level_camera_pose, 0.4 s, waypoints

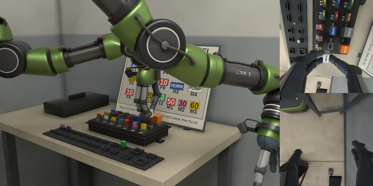R 303 370 688, 0 100 0, 66 0 75, 126, tips 0 -75 146, 12 74 147, -12 74 147. L 26 268 956, 2 100 3, 63 -3 77, 8, tips 0 12 144, 12 -13 146, -12 -13 147. Base. Camera 376, 0 22 98, 100 1 0
R576592422500600500566500575126t500500500i500500500m500500500 L507567489502600503563497577008t500500500i500500500m500500500 B500500500

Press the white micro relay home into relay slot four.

R576593422 L506573494501600503563497578000t500475487i500524488m500526487
